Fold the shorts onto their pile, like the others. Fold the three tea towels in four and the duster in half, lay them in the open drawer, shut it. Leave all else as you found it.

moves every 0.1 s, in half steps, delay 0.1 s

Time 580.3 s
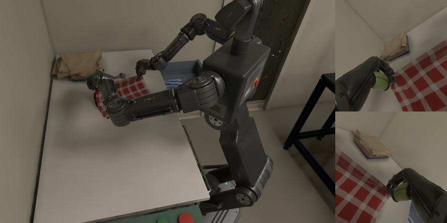C541 R472715579480595523439469573000t517543623i522556625m504554624r487551622l473553610e552634583 L419715539483595525553531421000t513456622i521444625m504442625r487448622l472445609e466663435

R482530526e499542496 L482530526
R482530524502500502500 L482530526504500503500
R484530526504500503500 L484530526
R482530526 L484532526
R484530524502500502500 L484528524502500502500
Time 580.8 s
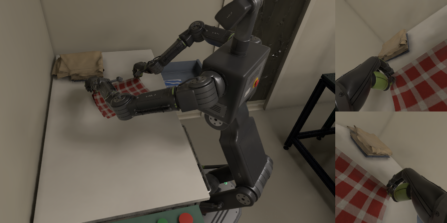C541 R466724586479594526439466572000t517543623i522556625m504554624r487551622l473553610e551644582 L413725546482594528553533422000t513456622i521444625m504442625r487448622l472445609e468666447

R487522518 L489522519
R492516513 L492514513
R497506506 L497504506
hold
hold
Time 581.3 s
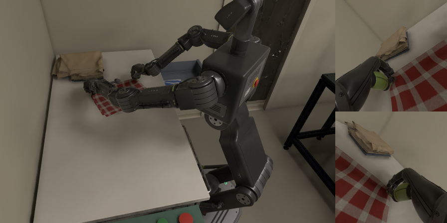C541 R463730590478594527440465572000t517543623i522556625m504554624r487551622l473553610e549649580 L410730550481594528552534422000t513456622i521443625m504442625r487448622l472445609e471666458

R502498500
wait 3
Rt501515494i498489496m500497499 Lt504488495i499509497
Rt500507497i498493498m500499500r500502500l500502500 Lt503490496i499507497m501504498
R502496500t499495501i499501500m500505501r500508500l499508500 L506494499t503492497i499506498r500499500l500499500
Rt499491501i499503500m500506501l500508500 L506492499t503499500i500503499m500501499r500496500l500497500
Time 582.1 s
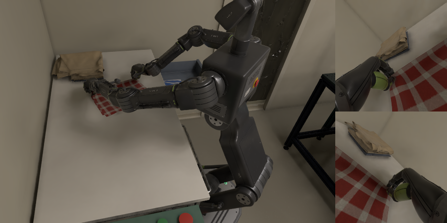C541 R463730590478594527440465572000t516543623i522556625m504554624r487551622l473553610e549649580 L410730550481594528552534422000t513456622i521443625m504442625r487448622l472445609e472666459

R502494500t499486502i500508500m500511501r501509499l500506499 Lt502511502i500495500m500496500r500491500l500494500
R502494500i500508500m500507501r500507500l500507500 L504492499t502514502i500493500m500494500r500491500l500491500
R500494500t499490500i500508500m500508500r500509500l500508500 Lt501519502i500488501m500490501r500490500l500492500
R500494500498500500500t500495500m500504500l500508500 L506492499t500511501i500492501r500492500l500492500
Rt500496500i500505500m500504500r500506500l500507500 Lt500507500i500494500m500494500r500492500l500491500
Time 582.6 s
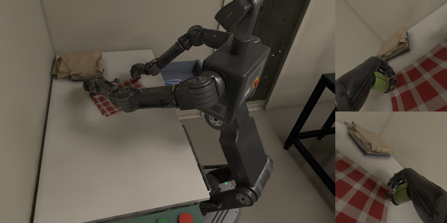C541 R463729590478594527440465572021t515529625i521564625m504565625r487564622l472565609e550649580 L410729551481594528552534422017t515469624i521436625m504437625r487438621l472437609e471666459

L507494497500498500500i500498500r500495500
Rm500502500 L507494497
R502496500t500499500
hold
hold
hold
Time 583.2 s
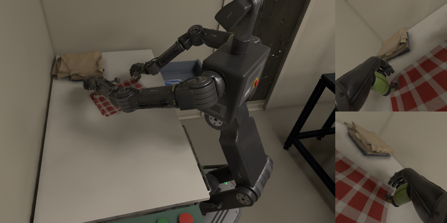C541 R463728590478594526440466572030t515525624i521569625m504569625r487570622l472572609e550648580 L410728551481594528553534422029t515475624i521431625m504431625r487430621l472428609e471665458

hold
R504480499t500497500i500502500m500502500r500503500l500502500 L507478497t500503500i500497500m500498500r500498500l500498500
R507460495498500498500t500494500i500506500m500506500r500506500l500506500e503470508 L507458495498500498500t500507500i500494500m500494500r500494500l500494500
R510442489497500495500t500494500r500506500e502454510 L510440489494502497500i500494500
R514436486495502495500t500495500i500505500m500505500r500505500l500505500 L516432484493502495500t500505500i500495500m500495500r500495500l500495500
R519436481493502493500t500497500i500503500m500503500l500503500 L520434477491500495500m500497500e479462465
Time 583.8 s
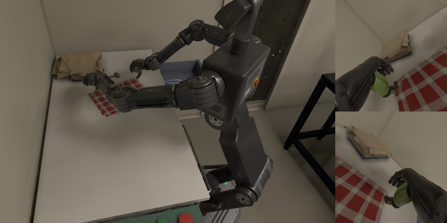C541 R464719589480595524439469573040t515519624i521575625m504575625r487575622l472577609e551642582 L411719549482595526553531421041t515481624i521425625m504425625r487425622l472423610e468662454

R522442473491500493500t500497500i500503500m500503500r500503500l500503500 L524442471491500493500t500503500i500497500m500497500r500497500l500497500e482460461
R528446464489500492500 L532446464491500493500
R535450457489500490500t500497500i500503500m500502500r500503500l500503500 L537450457489500492500t500503501i500497500m500497500r500497500l500497500
R540454449491500491500i500502500l500502500e511460506 L542452450489500492500m500498500
R545458442491500493500t500497500i500502500m500502500r500502500l500502500e510462503 L547458442489500492500t500502500i500498500m500498500r500498500l500498500
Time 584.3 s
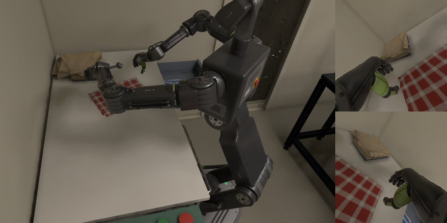C541 R472705579487598516438480576048t515515624i521579625m504579625r487579622l472581609e555631586 L418705539488598517555520419049t515485624i521421625m504421625r487421621l472419610e463652441

R552464435491500491500m500502500e506472501 L552464433489500492500
R555472431491500491500t500498500i500502500m500502500r500502500l500502500e506476501 L555470431489500492500t500502500i500498500m500498500r500498500l500498500
R547482440491500493500 L547480440491502493500
R535490455493500495500 L537490455495502493500t500501500m500499500
R520496477 L522494477497500495500
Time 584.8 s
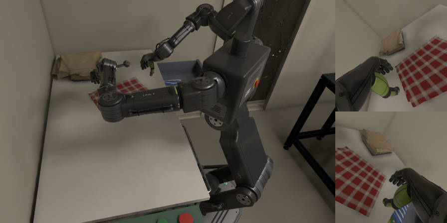C541 R484697562493599508436490577053t514513624i521581625m504581625r487582622l472584609e557623587 L431697522494599508555510417054t515488625i521419625m504419625r487418621l472416610e462646423

R507498493
hold
hold
R502500512500492500500 L512498512500498500500
R500500526500484500500 L523500526500494500500
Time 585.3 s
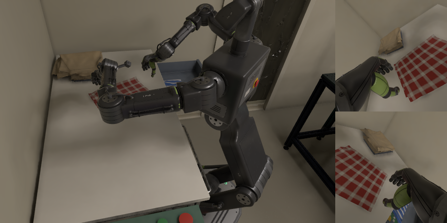C541 R486697560494600507436491576053t514513624i521581625m504581625r487582622l472584609e557622586 L433697520495600507556508417054t515488624i521419625m504419625r487418621l472416610e463645421

R498502542500478500500 L534502541500490500500e496504542
R496504554500472500500 L543504553500486500500e496504556
R497504560498468498500 L546502559498486500500
R497504560498468498500 L546504557498486500500
R495502558500468500500 L546502555500486500500
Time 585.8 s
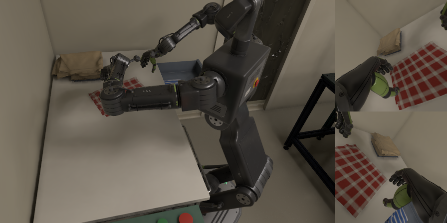C541 R484699574494600505419493558053t514513624i521581625m504581625r487582622l472584609e567623593 L443698533495600506564507424054t515488624i521419625m504419625r487418621l472416610e462647432

R496502556500468500500e536498515 L546504555500486500500
R496502556498468500500e527494510 L544504555500486500500
R496504556498468500500 L545504553500486500500
R494504556500468500500 L545504553498486500500
R494502556500468500500e511518506 L544504555498486500500e522500572
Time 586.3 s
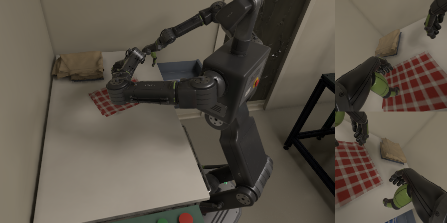C541 R482700590494600502405494530053t514513624i521581625m504581625r487582622l472584609e577622597 L455700549495600505574507433054t515488624i521419625m504419625r487418621l472416610e464650451

R494502556500468500500e507530507 L542502555500486500500
R494504554500468500500e503544507 L543502553500486500500
R492500553500468500500e503558505 L545504551500488500500
R494502552500466498500 L543504551500488500500
R496502540500472500500 L534502541500488500500
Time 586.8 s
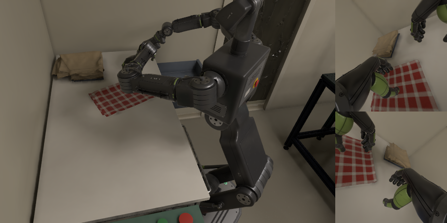C541 R480702606495600500400495501053t514513624i521581625m504581625r487582622l472584609e579631599 L467702564495600503582506444054t515488624i521419625m504419625r487418621l472416610e471651470

R496500528502480502500 L526498530500492500500
R498498512502488500500 L514500512500496500500
R500496500
hold
hold
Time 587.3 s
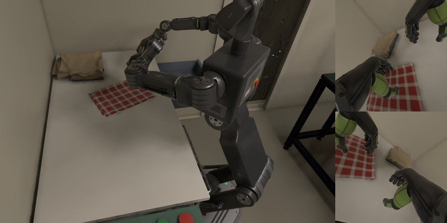C541 R480702612495600499401495488053t514513624i521581625m504581625r487582622l472584609e577638598 L471702570495600502585505448054t515488624i521419625m504419625r487418621l472416610e477652480

hold
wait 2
R501498494 L499498496
hold
R501496496
hold
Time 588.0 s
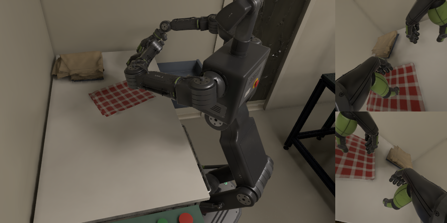C541 R480702611495600499401495488053t514513624i521581625m504581625r487582622l472584609e577638598 L471702570495600502585505448054t515488624i521419625m504419625r487418621l472416610e477652479

hold
B500499502
B499494509
B498486519
B498478530
B497471540
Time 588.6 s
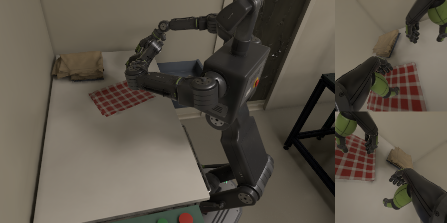C541 R477702610495600499401495485053t514513624i521581625m504581625r487582622l472584609e575638600 L470702568495600502587505451054t515488624i521419625m504419625r487418621l472416610e479652479

B497465550
B497459558
B496454564
R500498498 B496450570
B497448574
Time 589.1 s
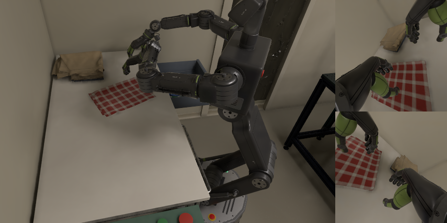C541 R465702604495600498406495466053t514513624i521581625m504581625r487582622l472584609e562638613 L466702561495600501595505469054t515488624i521419625m504419625r487418621l472416610e492652475

B497445577
B496445578
B496445578
B497447575
B497449572
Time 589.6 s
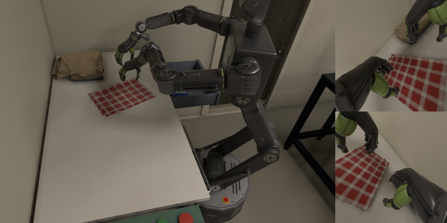C541 R448702588496600497422495438053t514513624i521581625m504581625r487582622l472584609e534638628 L462702548495600499600505500054t515488624i521419625m504419625r487418621l472416610e516652474

B496453567
B496457561
B497462554
B497468545
B498475535
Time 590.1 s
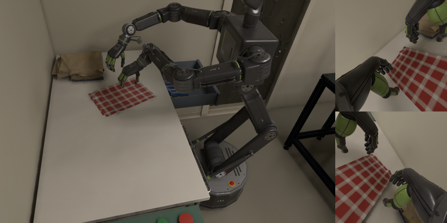C541 R439702574497600496437495422053t514513624i521581625m504581625r487582622l472584609e518638631 L462702538495600498597505522054t515488624i521419625m504419625r487418621l472416610e529652477

B498483525
B499490514
hold
hold
hold
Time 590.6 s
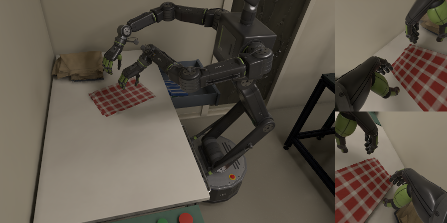C541 R436702568497600496444495417053t514513624i521581625m504581625r487582622l472584609e510638632 L462702534495600498595505530054t515488624i521419625m504419625r487418621l472416610e535652479

hold
hold
hold
hold
hold
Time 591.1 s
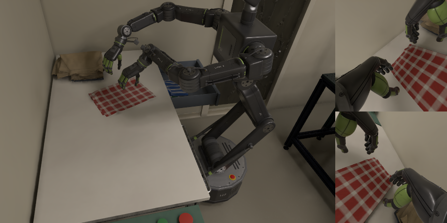C541 R437702568497600496444495417053t514513624i521581625m504581625r487582622l472584609e511638633 L462702534495600498595505530054t515488624i521419625m504419625r487418621l472416610e534652480

R502508500 L502508500
R499522504 L499522504
R499536508502502498500 L497538508500500498500
R497544508 L495546509503500496500
R497550508502502498500 L495550507
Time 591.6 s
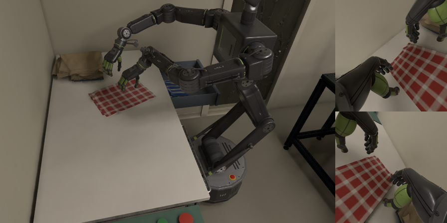C541 R436707570498600496443496418053t514513624i521581625m504581625r487582622l472584609e510641632 L462707535496600498595505530054t515488624i521419625m504419625r487418621l472416610e534654482

R499552506504502499500 L495550503502500498500
R499550504 L499552504
R502550502502502500500 L500552502500500498500
R502550502 L500552502e505518523
R502548500 L502548502
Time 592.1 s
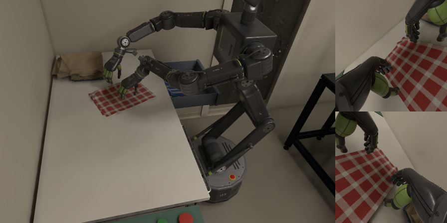C541 R435722572499600499442499419053t514513624i521581625m504581625r487582622l472584609e510650627 L460722537499600499595501530054t515488624i521419625m504419625r487418621l472416610e536662487

R504540501 L502538498
R504528499e499516480 L502528498
R504510499 L502514498
hold
R504498499
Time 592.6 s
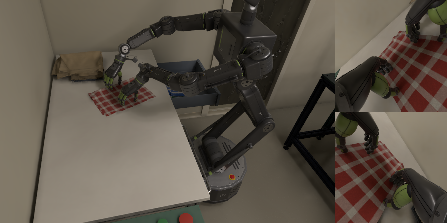C541 R435732572499600499442499419053t514513624i521581625m504581625r487582622l472584609e510655623 L460732538499600499595501530054t515488624i521419625m504419625r487418621l472416610e537665491

hold
hold
R502496498
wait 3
R504498499
R504500499 L504500499
R504502499 L504504499
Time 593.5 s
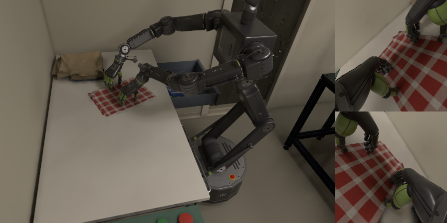C541 R435732572499600499442499419053t514513624i521581625m504581625r487582622l472584609e510656623 L460732538499600499595501530054t515488624i521419625m504419625r487418621l472416610e537666491

L502506498
R502500498t501499500 L502504498
R502502498 L503506496
hold
hold
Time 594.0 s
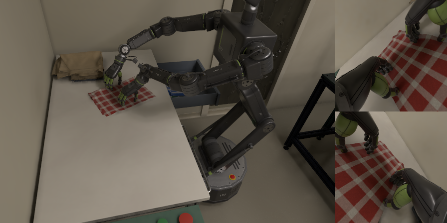C541 R435733572499600499442499419053t514512624i521581625m504581625r487582622l472584609e510656622 L460733538499600500595501530054t515488624i521419625m504419625r487418621l472416610e537666491

Rt501501500i500499500r500495500l500495500 Lt500499500r500505500l500505500
Rt501509500i500495500m500498500r500494500l500494500 L502506498t501490500i500505500m500502500r500506500l500506500
R504502499t502518498i499491499m500495499 Lt501481498i499509499m500505499
Rt502523496i499489499m500494499r500497500l500497500 Lt502475496i499512499m500507499l500503500
R502502500500500500500t502521496i500489499m500492499r500496500l500496500 L502504498t502478495i500511498m500508498r500504500l500504500
Rt501509498r500494500l500494500 Lt501490498m500507500r500506500l500506500
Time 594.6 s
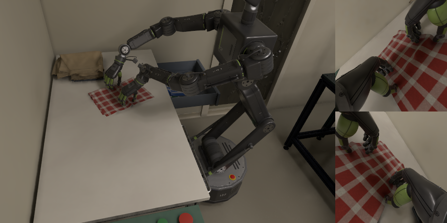C541 R435733572499600499442499419033t516526623i521573625m504577624r487576622l472578609e510656622 L460733538499600499595501530034t515474623i521427625m504423625r487424621l472422610e537666491

R504500501t500500501i500496500m500495500r500493500l500493500 L504504499t500500501i500505500r500507500l500507500
Rt499495502m500496500r500493500l501493500 Lt499506503i500501501m500503501r500506500l500506500
R506502503t499494502i500500501m500497501r500494500 L506504499t499506503r500505500l500505500
Rl500496500 Lt499505502m500502501r500504500l500504500
Rt499495501r500497500 Lt500504501r500503500l500503500
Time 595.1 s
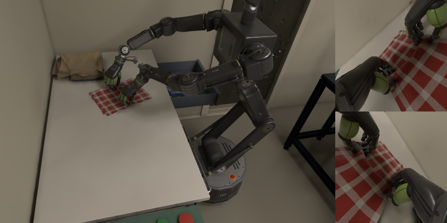C541 R435733571499600499442498419020t516533622i521567625m504570624r487567622l473569610e510657622 L459733538498600499595502530021t516467622i521432625m504429625r487432621l472430610e537666491

Rm500499500r500498500l500497500 Lt500505501m500502500r500503500l500503500
Rt500497501r500498500 Lm500502500
R504504501t500496501i500502500m500501500r500501500l500501500 Lt500506501i500499500m500501500r500499500l500499500
Rt500493501i500505500m500503500r500506500l500507500 Lt500509501i500496500m500498500r500493500l500493500
Rt500490501i500507500m500505500r500510500l500510500 Lt500511501i500494500m500496500r500490500l500490500
Rt500490501l500509500 L504506501t500511502i500494501m500496501r500491500l500491500
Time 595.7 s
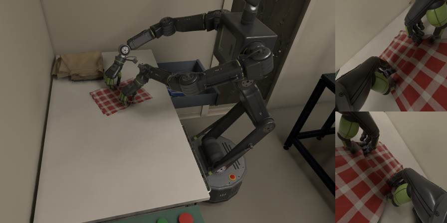C541 R435733571499600499442498419025t515529623i521568625m504570625r487566622l472568610e510657622 L459733538498600499595502530024t515470623i521432625m504430625r487434622l472432610e537666492

Rt500490501i500505500m500504500 Lt500511502i500495501m500496501
R504502503t500491502m500502501 Lt500510502m500497501
Ri500502501 L506506499t501510501m500497500
R504504501t500498501i500497501m500498501r500498500l500498500 L506506499t501503501i500501500m500499500r500505500l500504500
Rt500509499i500496500m500498500r500496500l500496500 L504506499t501494499i500504499m500502499r500507500l500506500
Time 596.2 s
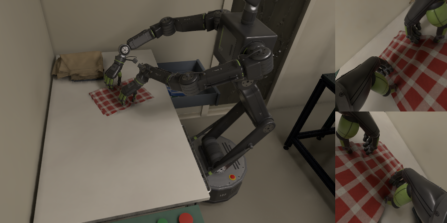C541 R435733571499600499442499419040t515520625i521575625m504575625r487574622l472576610e510656622 L459733538499600499595501530038t514479624i521425626m504425626r487425622l472423610e537666492

R506504501t501519496i500491498m500496499r500495500l500495500 Lt501486498i500507499m500505499
Rt502524494i500490497m500494498r500496500l500496500 Lt502479495i500510498m500507499
R502502500t502519495i500491498r500496500l500496500 L502504498t502480495i500509498m500506499
Ri500494499m500495499r500496500l500496500 Lt502485495i500509498m500506499r500502500l500503500
R504500499t500501500i500498500m500497500r500496500l500496500 L504502501t501495499i500505500r500503500l500504500
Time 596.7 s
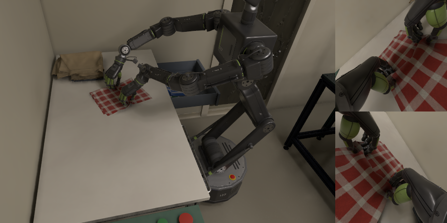C541 R435733571499600499442499419009t517542620i521564623m504568624r487568622l472570610e510657622 L459733538499600499595501530011t516459620i521435624m504432624r487432622l472429610e537666492

Rt499496502i500500501m500498501r500497500l500497500 L504504501t500502501i500502500m500502500r500504500l500504500
Rt499493503i500502501r500497500l500497500 Lt499506503i500499501m500501501l500503499
R504502501t499493503 Lt499507503r500503500l500503499
Ri500502501r500497500l501498500 Lt499507503i500498501
R504504501t500496502i500502501 Lt499505502l500502500
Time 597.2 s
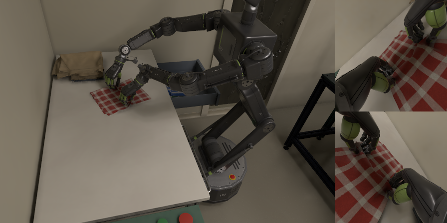C541 R435733571499600499442498419012t516537622i521563624m504566624r487564622l472566610e510657622 L459733538498600499595502530011t516461621i521437624m504434624r487437622l472435609e537666492

Rt500496501l500499500 L504506501t500504502i500498501
Rt500495501i500502501r500500499l500500499 Lt500505502i500498501r500499500l500499500
R504504501t499495502i500503501m500501501l500501500 Lt500506502i500497501m500499501
Ri500502501r500499500l500499500 L504506501t500501500i500499500m500500501r500501500l500501500
R504504499t500501500i500499500 Lt501496499i500502500m500502500
Rt501507498i500496499m500498499r500498500l500498500 Lt501497499
Rt501509497i500494498m500497499l500498500 L504504501t501496499i500503500
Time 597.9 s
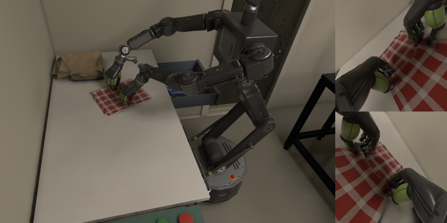C541 R435733571499600499442498419015t515535623i521564625m504566625r487562622l472564609e510657622 L459733538498600499595502530012t515463623i521437625m504434625r487438622l472437609e537666492

Rt501514495i500492498m500495499 L504504501t501490496i500506498m500503499r500501500l500501500
R506502501t501514494i500492498m500495499 Lt502484494i500509497m500505498
L504506501
R506502501t501511496i499493498m500496499r500499500 L504504501
Rl500499500 Lr500501500
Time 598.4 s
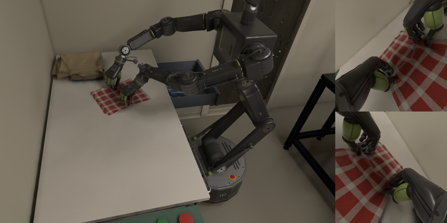C541 R435733571499600499442498419002t516544620i521560624m504562624r487561621l472562609e510657623 L459733538498600499595502530003t517456621i521440624m504437624r487439621l472438609e537666493

R504502499t501511496i499492498m500496499r500498500 L502504500t501489496i499508498l500501500
R504504499l500498500 Lm500504500
R504504499m500496499 L502506500r500501500
Rt501512495i500491497m500496499r500499500 L502506500t501488495i500509497m500504499l500501500
R504504499 Lm500505499r500502500l500502500
Rm500495499
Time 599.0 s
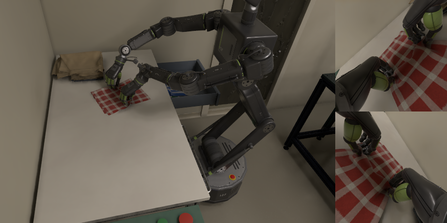C541 R435733571499600499441498419001t516544621i520559624m504562624r487558621l472560609e510657622 L459733539498600499595502530002t516456621i521440624m504438624r487441621l472439609e537666493

Rr500499500l500499500 L504504499
Lt501487495i499509497
Rt502513495
Lr500501500
Li500510497m501505498
Ri500490497r500499500 L502504498l500501500
R504498501 L502500498
R504492501t501513494l500499500 L502492498t501487494
R504482499m500495498 L502482498
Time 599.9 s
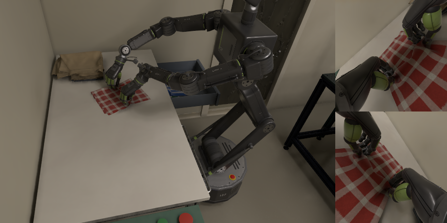C541 R436733571499600499442498419001t516544622i521560625m504561625r487557621l472559609e510656623 L459733539499600499595501530001t517455621i521440625m504439625r487443621l472441609e537666493

R504472499t501514494 L504474499
R504468501 L504470499
R504468501502500500500i499489496 L504468499502500500500i499510497
R504470499m501494498r500499500 L502470498r500501500
R504470499500498498500 L503472496
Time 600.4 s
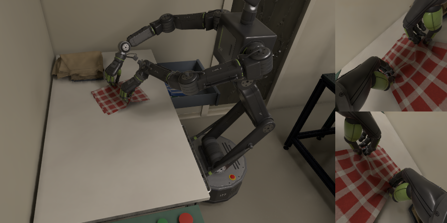C541 R436727571499600499442499419001t516545622i521560625m504561625r487556621l472558609e510652626 L459727539499600500595501530000t517455621i521440625m504440624r487443621l472442609e536664490

R502470500 L502470498500500498500t501487494i499511496
R502470500 L502470498l500501500
R504476499 L502476500
R504482499 L504484499
L504490499
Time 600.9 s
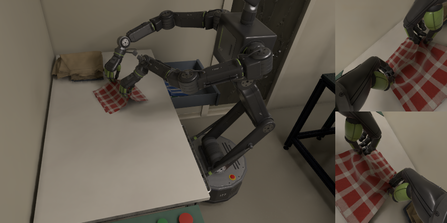C541 R436720571500600499442500418001t516545622i521560625m504561625r487555621l472558609e510648628 L459720539500600500595500530000t516455621i520441625m504440624r487444621l472442609e535661489

R502494498
hold
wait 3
R505496497
hold
hold
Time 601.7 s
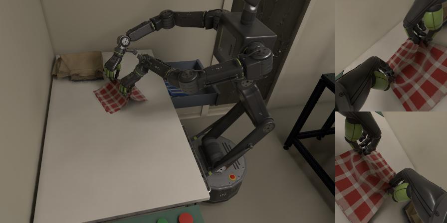C541 R436719571500600499442500418001t516545622i521560625m504561625r487555621l472558609e510648628 L459719539500600500595500530000t516455621i520441625m504440624r487444621l472443609e535660488

hold
R504482499500500502500 L502482498500500502500
R506464499499500504500 L505464497497500504500
R510446499497502506500e503466523 L511446496497500506500e492472487
R514436500495502505500e506458527 L515436496495498505500
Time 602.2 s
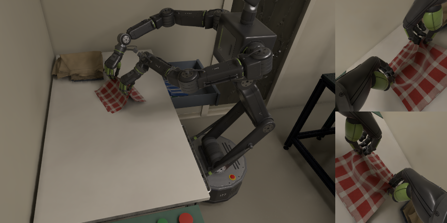C541 R436714571498600499442498418001t516545622i521560625m504561625r487555621l472558609e510646630 L459714538498600499595502530000t516455621i520441625m504440624r487444621l472443609e535659487

R516434500495500507500e506464527 L519434497495498507500
R518440501497500508500e512472530 L521440497495498507500
R520450499497500506500e510476526 L521452495495500505500
R521460497497500506500e511482522 L523460497495500503500
R525466498497500504500e513484522 L527466496497498504500
